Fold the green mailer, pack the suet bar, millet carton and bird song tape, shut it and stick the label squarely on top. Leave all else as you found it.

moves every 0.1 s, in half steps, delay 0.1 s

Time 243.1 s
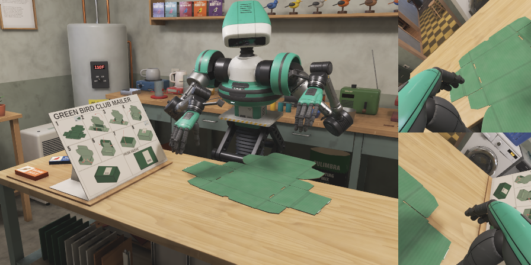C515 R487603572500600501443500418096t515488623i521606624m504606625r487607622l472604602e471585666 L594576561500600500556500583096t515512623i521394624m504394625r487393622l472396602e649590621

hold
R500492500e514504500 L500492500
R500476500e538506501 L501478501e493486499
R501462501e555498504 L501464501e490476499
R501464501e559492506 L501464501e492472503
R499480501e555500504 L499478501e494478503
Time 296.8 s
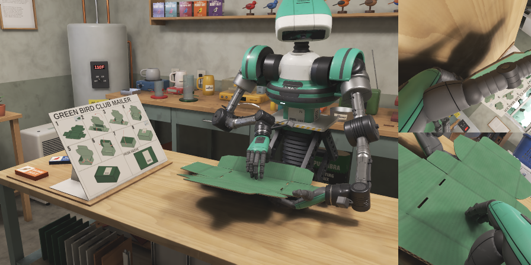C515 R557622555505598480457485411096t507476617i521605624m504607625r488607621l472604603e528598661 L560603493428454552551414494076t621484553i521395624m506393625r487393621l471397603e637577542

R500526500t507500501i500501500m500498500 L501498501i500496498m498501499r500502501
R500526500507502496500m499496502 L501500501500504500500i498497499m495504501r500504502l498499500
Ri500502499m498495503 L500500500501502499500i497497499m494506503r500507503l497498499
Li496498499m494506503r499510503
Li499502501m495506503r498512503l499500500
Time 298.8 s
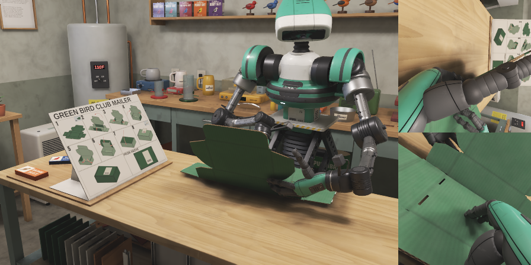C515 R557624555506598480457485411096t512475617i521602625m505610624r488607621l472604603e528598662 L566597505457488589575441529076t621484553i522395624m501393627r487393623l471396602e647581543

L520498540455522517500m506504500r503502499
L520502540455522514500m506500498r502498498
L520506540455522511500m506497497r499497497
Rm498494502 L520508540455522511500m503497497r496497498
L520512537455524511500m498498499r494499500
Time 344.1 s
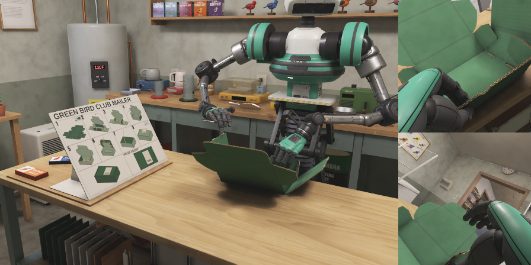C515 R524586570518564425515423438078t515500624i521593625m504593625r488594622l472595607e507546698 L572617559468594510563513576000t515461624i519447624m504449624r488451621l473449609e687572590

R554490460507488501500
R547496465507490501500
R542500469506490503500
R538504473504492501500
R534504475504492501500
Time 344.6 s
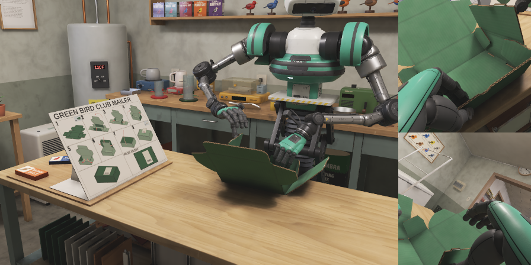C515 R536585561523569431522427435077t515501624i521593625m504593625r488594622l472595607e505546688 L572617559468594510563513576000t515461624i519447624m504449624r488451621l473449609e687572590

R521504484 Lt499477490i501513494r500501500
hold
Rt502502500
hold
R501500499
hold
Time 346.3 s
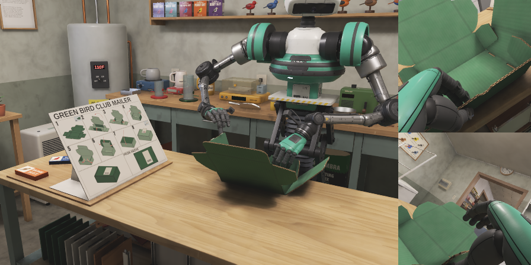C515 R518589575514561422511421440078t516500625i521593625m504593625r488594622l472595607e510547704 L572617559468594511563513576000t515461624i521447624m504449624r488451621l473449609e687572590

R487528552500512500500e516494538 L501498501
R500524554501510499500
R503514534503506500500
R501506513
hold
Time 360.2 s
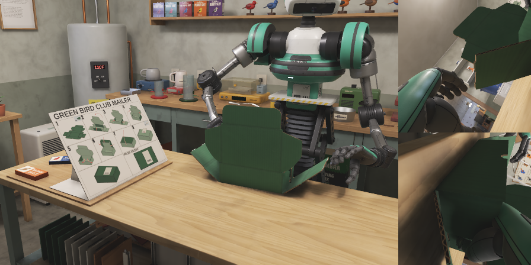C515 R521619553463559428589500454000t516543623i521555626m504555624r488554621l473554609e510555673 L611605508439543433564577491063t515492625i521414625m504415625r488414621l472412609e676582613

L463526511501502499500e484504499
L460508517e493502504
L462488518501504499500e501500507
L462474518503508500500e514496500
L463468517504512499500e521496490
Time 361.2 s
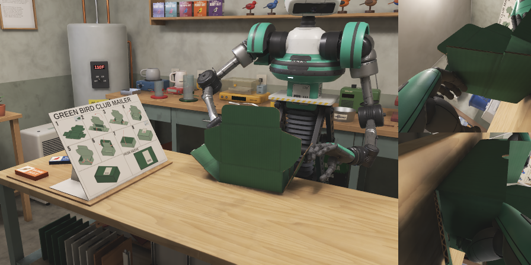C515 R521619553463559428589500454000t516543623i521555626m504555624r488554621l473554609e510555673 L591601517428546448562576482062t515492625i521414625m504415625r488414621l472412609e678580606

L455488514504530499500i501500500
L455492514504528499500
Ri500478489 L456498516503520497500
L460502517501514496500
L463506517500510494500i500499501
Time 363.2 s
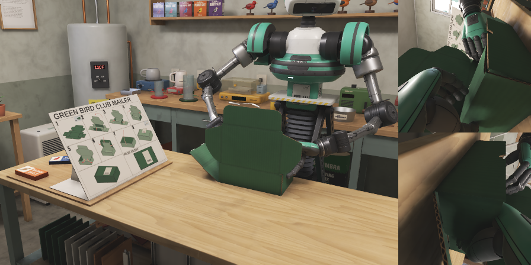C515 R521619553462559428589500454000t516543623i520555626m504554624r487554621l472555609e510554672 L569609526442570458580541457046t514484625i521423626m504425625r488425621l472423609e678574587

L497516500490502479500t502494499i500498499m500501499
L500516500492500477500t501491499i500502499m500503499r499504500l501503500
L499514501493500479500t501495499i500505499m500503500l501504500
L499514501494502477500r500503500
L499516501496502479500t501496500i501505500m500502500r500502500l500502500
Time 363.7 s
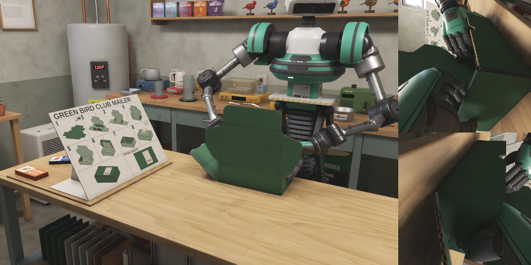C515 R521619553462559428589500454000t516543623i520555626m504554624r487554621l472555609e510554672 L569612526456576453586521454038t514479624i520424625m504429625r487430621l473428609e678571582

L500516503497502480500l500502500
L501514501500502483500i501504500m500502500r500502500
L500510500t501496500i501504500m500502500r500502500l500502500
Lm500502500r500502500l500502500
Lt500496499m500502500r500502500l500502500
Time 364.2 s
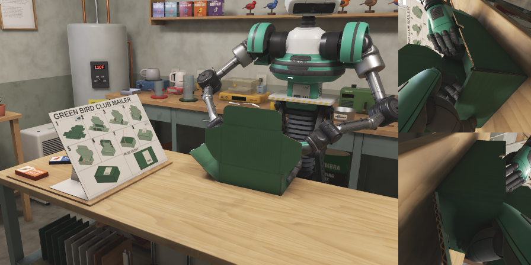C515 R521619553463559428589500454000t516543623i520555626m504554624r487554621l472555609e510554672 L570614526464580453587511453033t515477624i521427625m504432625r487433621l473430609e677570580

Lt501494499i500504500m500503500r500502500l500502500
Lt501495499
Lt501497500i500502500m500502500
Lt501498500m500501500l500501500
Rt500526487m500493497r500497499l501499500 L499504499500500497500t501495499i500505499m500502499
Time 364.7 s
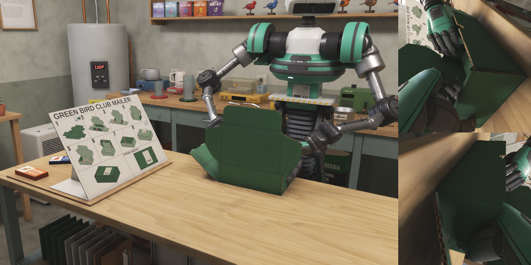C515 R521619553463559428589500454000t516543623i520555626m504554624r487554621l472555609e510554672 L570614526464580453587511453031t514476624i521428625m504433625r487435621l473432609e677570580

L500508500500500492500t502488497i500508498m500504498
L501514499501502484500t502486497i500510498m500505499r500501500
L503516500503502483500t502486497m500505499l500501500
L501514501503500486500t503487497i500507498m500504499r500502500l500502500
Rl499500500 L501512501503500489500t503487497i500506499m500505499r500503500l500503500
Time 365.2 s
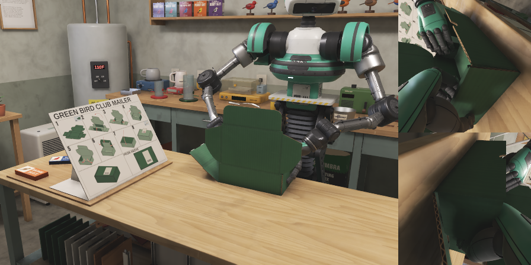C515 R521619553463559428589500454000t515543623i520555626m503555624r487554621l473554609e510554672 L571616526473584453588502453019t514470623i521435624m504437624r487436621l472434609e675569578

L503514500503502492500t503486497i500507499
Lt504485496m500506498
L506514500503500497500t504484495i500509497m500507498l500501500
Rl501499500 L507514499504500501500t504483495i500510497
L508512497507500504500
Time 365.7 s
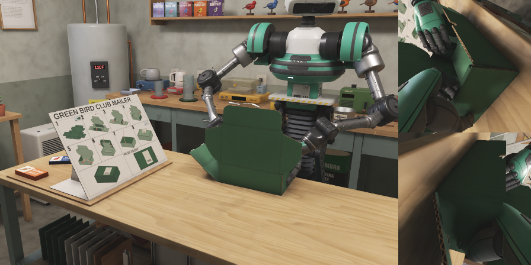C515 R521619553463559428589500454000t515543623i520555626m503555625r487554621l472554609e510554672 L572616526474585454588501452018t513468623i520434624m504437624r487438621l472436609e674568577

L507512496506500506500t505482494i500511497m501508497
L506510497506500506500
L506510497507500507500t505481493i500513496m501510496
L504508499507500507500
Rl499499500 L504508499506500508500t505480493i500514496m500511496r501504499
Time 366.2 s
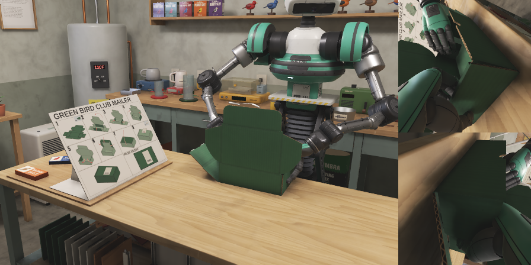C515 R521619553463559428589500454000t515543623i520555626m503555625r487554621l472554609e510554672 L572616526468585458587510452016t513467622i521434624m504436624r487438621l472437609e676568578

L504508499504500507500t506479492i500515495
L504506499t506478491m500512495
L504506499503500500500t507475490i499518494m501515494r500505498l500502500
hold
Rl500498500 Lt507474489i499519494
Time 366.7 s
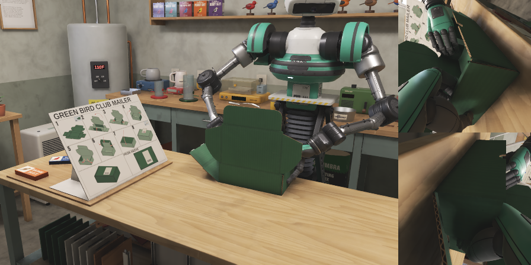C515 R521619553463559428589500454000t515543623i520555626m503555625r487554622l471554609e510554672 L572616526465585460587513452016t513466623i520435625m504437625r488438621l472438609e676569579

hold
Lt508472488i500519493m501516493
Lt508471487
L503506497t508470486i499520492r500505498
L503504497
Lt508468485i499521491m500517492
L501504499
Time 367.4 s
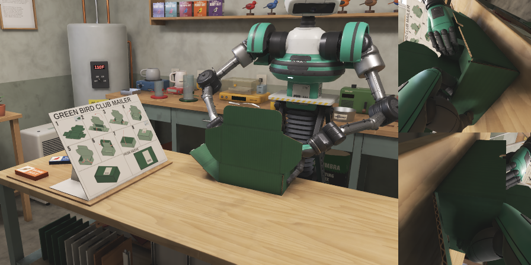C515 R521619553463559428589500454000t515543623i520555626m503555625r487554622l470553610e510554672 L573616526465585460587513452015t514466622i520436625m505437625r487439621l472439609e676569578

hold
hold
Lt508468484i501517494m501516493r501505499l500502500
Lt507470485i501512496r501505499l501503499
L499502501
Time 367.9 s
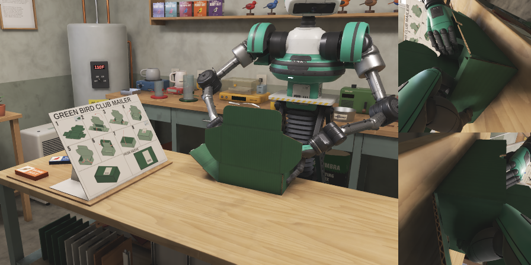C515 R521619553463559428589500454000t515543623i520555626m503554625r487554621l470553610e510555673 L573616525466585460587513452004t515462622i521444622m504443623r487441620l472439609e676569578

Li499512495m500513494r501506498l500503499
L499504501499500501500t507473487i499509496m500510495r500505498l500502500
Rt500525487l499499500 L497506500492498503500t506480492i499505498m500508496
L497506500483498503500t505485495i499503499m501507497r500504499
L499508499480498503500t505489496i500501500r501503499
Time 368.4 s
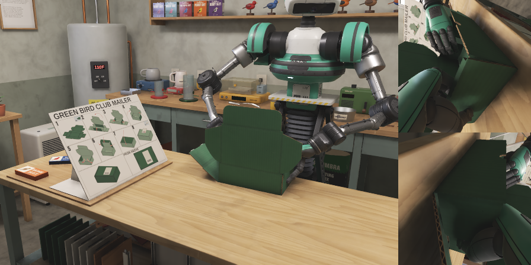C515 R521619553463559428589500454000t515543623i520555626m503555625r487554621l469553610e510555673 L573616525465582455587510452005t515462622i520443623m504443623r487442621l472440609e677569580

L497510497480498503500t504492498i500500501
L497510494479496501500t504494498i500500501
L497510494479496501500t502495499i500499500
L497510494480498503500t501494499i500501500m500507498r500501499
L499512493483500503500
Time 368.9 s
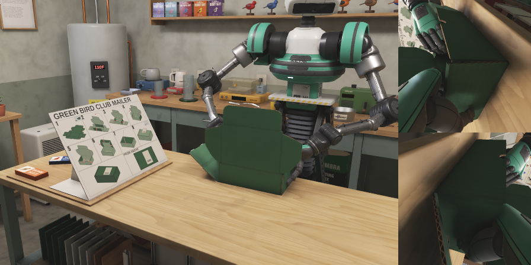C515 R520619553463559428589500454000t515543623i520555626m503555625r487554622l469553610e510555673 L572618525465572440588502452006t517464623i520442624m505444623r488443620l473441609e679571583

Rt500525488l502500500 L500512494489498503500t500494499
L500514494493498501500i500502499
L500518494
L501520493t500494498
Rl501498499 L501520493r500498501
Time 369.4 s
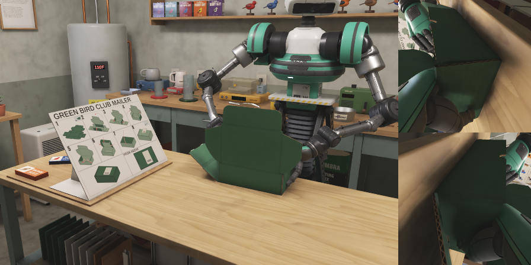C515 R520619553463559428589500454000t515543623i520555626m503555625r487554622l470553610e510555672 L572619524465568436588500452006t516464624i520443624m505444624r488443620l473441609e679571584

Lt500494498i500501500
Lt500491497m500502500
hold
hold
L500522494
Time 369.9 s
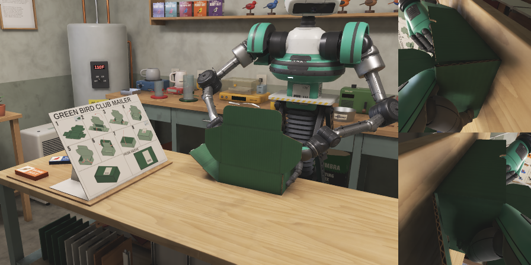C515 R520619553463559428589500454000t515543623i520555626m503555625r487554622l470553609e510555672 L572619524466569436588500453006t515463623i520442624m505443625r488441621l473441609e679571584

L500526494
L500530494
L501532493
L503532494
hold
hold
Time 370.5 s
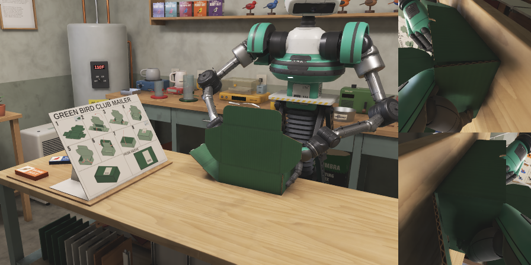C515 R520619553462559428589500454000t515543623i520555625m503555625r487554622l470553609e510555672 L572620524466570437588501453006t514463623i520442624m505443625r488441621l473441609e679571584

L500524494
L500518494
L500512494
L500506494
L500506494
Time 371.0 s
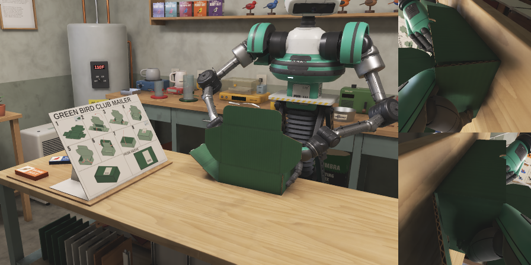C515 R520619553463559428589500454000t515543623i520555626m503554625r487554622l470553609e510555672 L572619524466570437588500453006t514463623i521442624m505443625r488441621l473441609e679571584

hold
hold
R504502501t499513495i500489496m501496498r500498499l501499500
R504500501t500501500i500499500m500499500r500499500l499500500
R504496501t500499500i500501500m500501500r500501500l500501500
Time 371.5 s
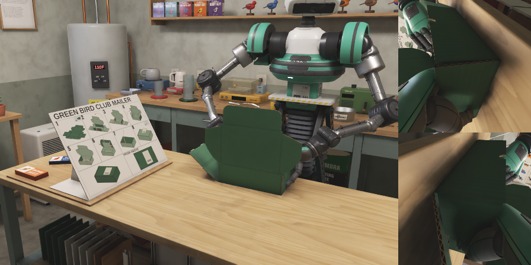C515 R521619553463559428589500454000t515542624i520556626m504555625r487554622l469552610e510554673 L572619524466569436588500453006t515463623i521442624m505443625r488441621l473441609e679571584

R506492503t500499500i500502500m500502500r500502500l500503500
R506488503t500499499i500502499m500502499r500503500
R504484501t499498500i500503500m500503500r500503500l500503500
R503480503t499490500i500508500m500508500r500509500l501509500
R501472504t500484501i500512500m500513501r501512500l502516500
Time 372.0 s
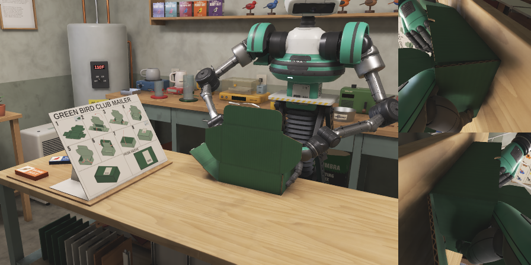C515 R521616554463558428589500454008t515537624i520561626m504560625r487559622l470558610e508551674 L572619524466569436588500453006t515463623i521442624m505442625r488441621l473441609e679571584

R503460506t500481501i501515500m500516501r501515500l502518500
R500450508t500481500i501517500m500517500r501516500l501518500 Lt500492498m500504499
R491444514500502494500t500483500i501516500m500516500r500513500l501514500
R480440517497504489500t500489500r500512500l501512499
R467436521494508483500e476456533 Li500503499m500505498
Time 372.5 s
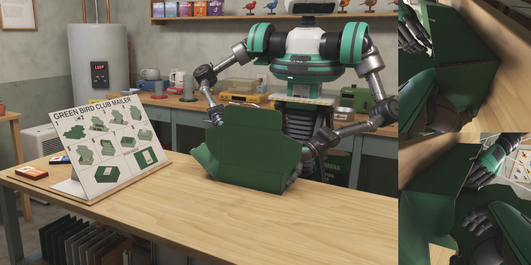C515 R520602557464559428588496453059t515510625i521584626m504584625r488582622l472585610e504546680 L572619524466569436588500453006t514463623i521442624m505442626r488441621l473441609e679571584

R456440524493512476500e483464542
R445448527492514469500
R438458528489514466500
R429472531484516462500
R422490532477518458500
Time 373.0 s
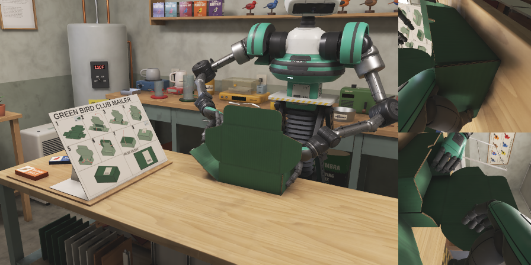C515 R506589565472561426577468445063t515508625i521586626m504586625r488586622l472588609e506546693 L572619524466569436588500453006t514463624i521442624m505443625r488441621l473441609e679571584

R418514534472520458500
R415536537468520459500
R417556538465520459500
R422566535465522459500
R449552523475516472500
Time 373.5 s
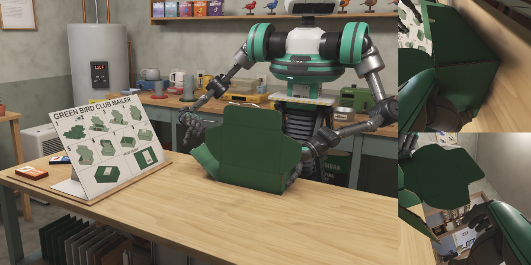C515 R486597574479546414548428450063t515508625i521586626m504586625r488586622l472588609e525568693 L572619524466569436588500453006t514463624i521442624m505443625r488441621l473441609e679571584

R480526508
hold
hold
R501504499
hold
R500504497
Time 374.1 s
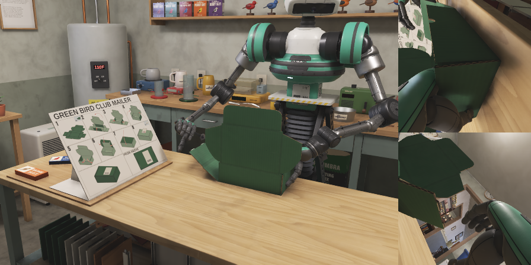C515 R483600576478543412543423452063t515508625i521586626m504586625r488586622l472588609e528570691 L572619524466569436588500453006t514463624i521442624m505443625r488441621l473441609e679571584

R500504497
Lt499492497m500506498
hold
hold
R504534499
R507564499
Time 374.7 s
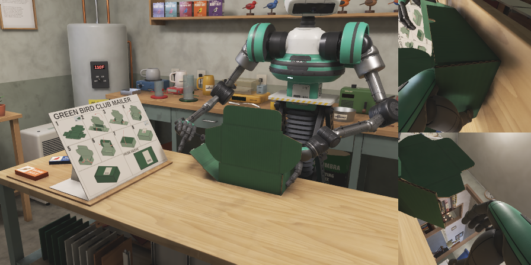C515 R483601575478543412543423452063t515508625i521586626m504586625r488586622l472588609e528571690 L572619524466569436588500453006t514463623i521442624m504443626r488441621l473441609e679571584

R516570496500502497500
R521552490
R530532484
R535510479
R535488479503498500500
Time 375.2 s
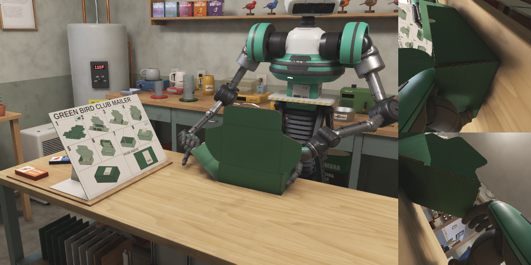C515 R489614573478543412541423452063t515508625i521586626m504586625r488586622l472588609e533574684 L572619524466569436588500453006t514463623i521442624m504443626r488441621l473441609e679571584

R533472482
R530464484501496499500
R528462483501494499500
R530466479503488497500
R530470476503480497500
